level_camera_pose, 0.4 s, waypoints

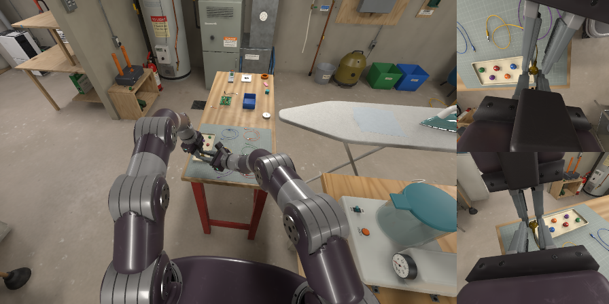R -106 705 591, -77 38 52, 45 -25 86, 24. L -134 711 607, 22 97 12, -44 20 -87, 18. Camera 792, 0 75 66, 100 0 0
R474676398423538552545475586024 L467678402522597512456520413018

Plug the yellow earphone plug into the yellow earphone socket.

R476675396424539551545475586024 L466678402522597512456521413000
